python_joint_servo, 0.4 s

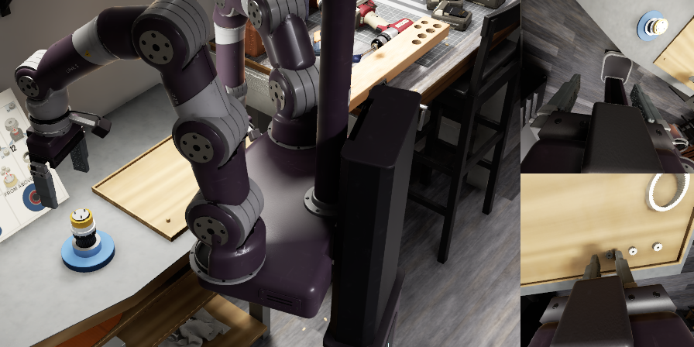R joints 39 35 55 87 -7 4 -13, 293 -379 42, -1 0 -100, -33 -94 1, 30. L joints -1 6 1 119 0 55 1, 371 183 399, 0 0 -100, 0 -100 0, 94. Torso joints 835. Base. Camera -344 1052 1309, 28 -71 -64, -93 -36 -1
right.servo_j([0.680, 0.611, 0.955, 1.513, -0.117, 0.067, -0.230])
right.gripper.move(0.030)
left.servo_j([-0.016, 0.101, 0.012, 2.069, 0.001, 0.960, 0.015])
left.gripper.move(0.094)
torso.move(0.835)
base.move(0.000, 0.000, 0.000)

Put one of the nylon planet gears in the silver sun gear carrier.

right.servo_j([0.684, 0.618, 0.957, 1.509, -0.119, 0.064, -0.231])
